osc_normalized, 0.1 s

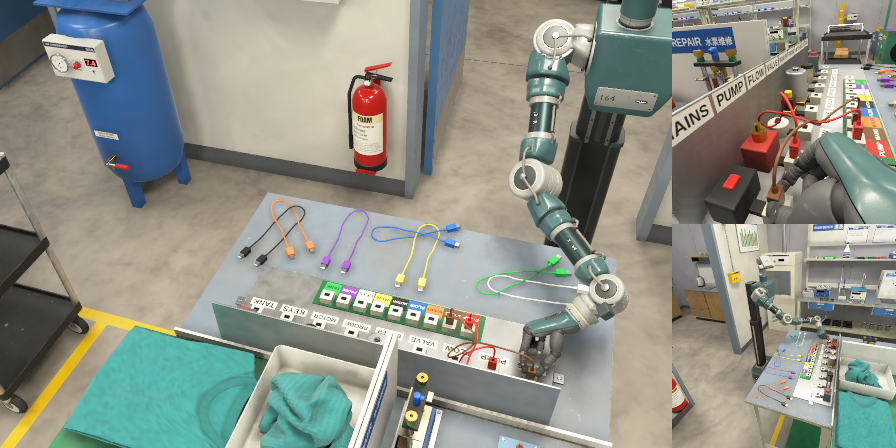R 723 -84 849, 66 -8 -74, -1 -99 10, 3, tips 17 35 123, 15 61 126, 7 45 63, -10 43 56, -22 42 51. Base. Camera 1564 -174 2003, -68 -27 -68, -32 95 -5

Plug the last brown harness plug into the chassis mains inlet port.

[0.000, 0.000, 0.000, 0.000, 0.000, 0.000, 1.00, 0.000, 0.000, 0.000, 0.000, 0.000, 0.000, 0.000, 0.000, 0.000, 0.000, 0.000, 0.000, 0.000, 0.000, 0.000, 0.000, 0.000, 0.000]
